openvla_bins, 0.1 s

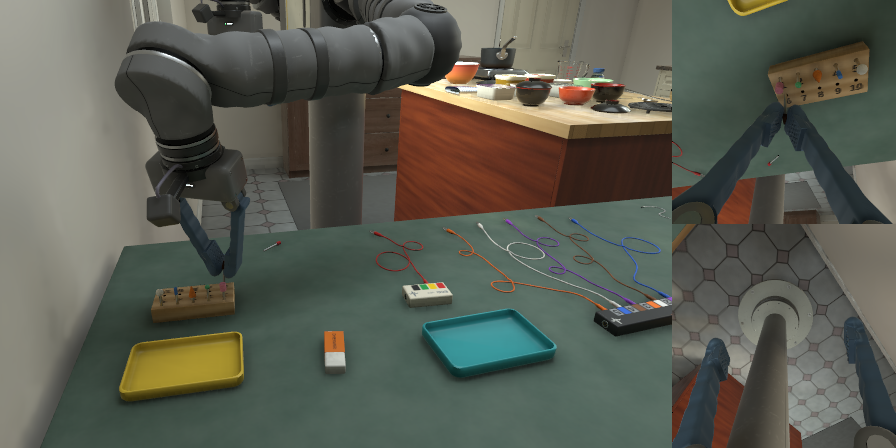R -195 -256 933, 0 92 39, -96 -11 25, 124. L -146 51 598, 6 78 63, -97 -10 23, 4. Camera 336, 1 -92 -39

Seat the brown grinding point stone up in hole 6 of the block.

128 128 128 128 128 128 255 128 128 128 128 128 128 2
